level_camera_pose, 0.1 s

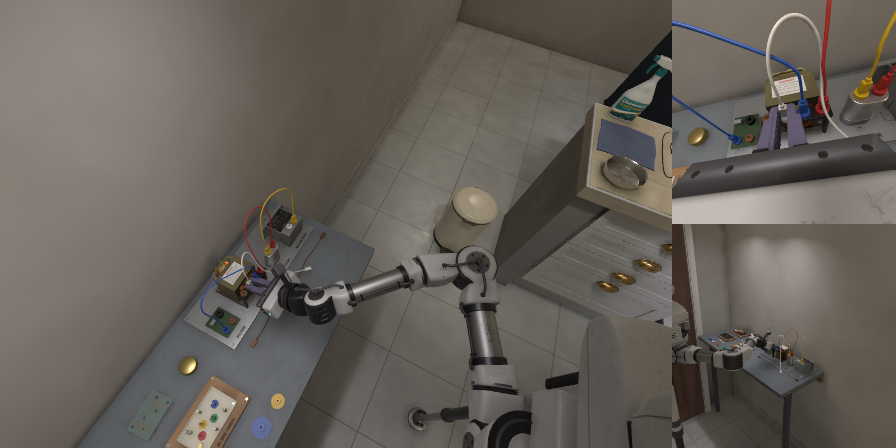R -157 850 349, -79 47 40, 45 0 89, 10. Base. Camera 960, 6 84 54, 100 -7 0
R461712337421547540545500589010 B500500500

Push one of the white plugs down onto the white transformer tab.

R461712337422548540546501589025
